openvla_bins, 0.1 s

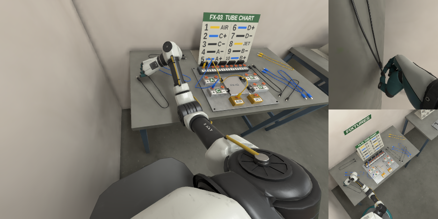R -124 -223 681, -55 -6 84, -71 56 -43, 2, tips 18 34 106, 18 58 108, 7 44 67, -9 40 59, -21 40 53. Base. Head -27 48. Camera 486, 8 -54 -84

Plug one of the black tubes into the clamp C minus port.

128 128 128 128 128 128 0 128 128 128 128 128 128 128 128 126 127 129 126 128 129 128 128 128 128 128 128
